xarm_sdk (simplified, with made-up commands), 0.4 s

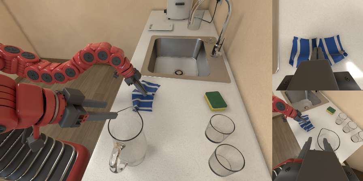R 715 41 1105, 41 55 -73, 80 -59 0, 40. L 764 315 883, 50 -4 -86, -6 -100 1, 3. Camera 866 -160 1418, -20 66 -72, 97 21 -8
right.set_servo_cartesian([714.9, 40.9, 1105.1, -180.0, -43.1, 53.6])
right.set_gripper_position(430)
left.set_servo_cartesian([764.1, 315.1, 882.9, 179.0, -30.2, -3.1])
left.set_gripper_position(31)

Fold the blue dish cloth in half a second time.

right.set_servo_cartesian([714.7, 40.7, 1105.4, -180.0, -43.2, 53.6])
left.set_servo_cartesian([742.9, 259.8, 958.3, 166.8, -29.1, 3.1])
left.set_gripper_position(2)
